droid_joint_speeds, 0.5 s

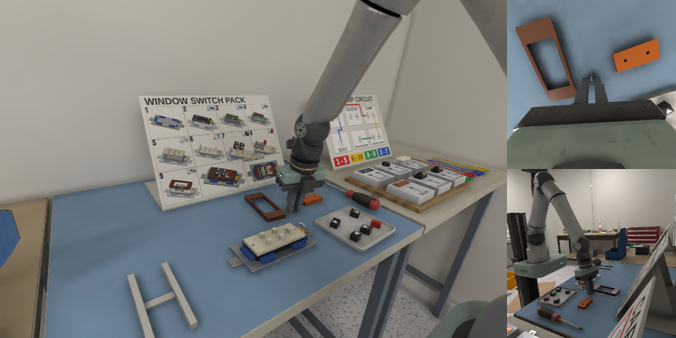R joints 24 37 10 116 -20 19 17, 515 -133 14, 16 -5 -99, -26 -97 1, 11. Torso joints 556. Camera 91 307 346, 76 -54 -36, -56 -82 6

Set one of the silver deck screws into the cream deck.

[0.04, -0.09, 0.05, 0.01, 0.03, 0.08, -0.03, 0.93, 0.000]
